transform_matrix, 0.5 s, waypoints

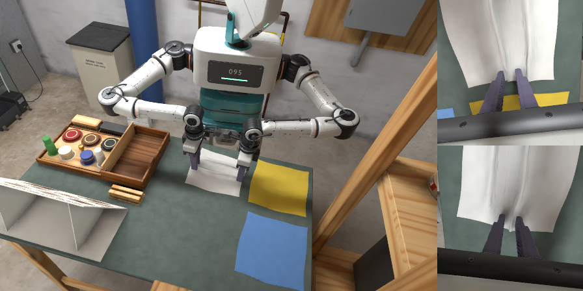R 336 -117 14, 1 3 -100, 98 -18 0, 22. L 370 69 14, 0 -3 -100, -98 17 0, 22. Base. Camera 1053 -19 898, -69 -1 -73, -9 99 7
right matrix: 0.180 0.984 0.008 0.336 0.983 -0.181 0.032 -0.117 0.033 0.002 -0.999 0.014; gripper: 0.022
left matrix: -0.174 -0.985 -0.004 0.370 -0.984 0.174 -0.034 0.069 0.034 -0.002 -0.999 0.014; gripper: 0.022
base: 0.000 0.000 0.000

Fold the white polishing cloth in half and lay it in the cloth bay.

right matrix: 0.181 0.983 0.001 0.336 0.983 -0.181 0.029 -0.117 0.029 -0.004 -1.000 0.012; gripper: 0.013
left matrix: -0.182 -0.983 -0.006 0.370 -0.983 0.182 -0.038 0.070 0.038 -0.001 -0.999 0.011; gripper: 0.014
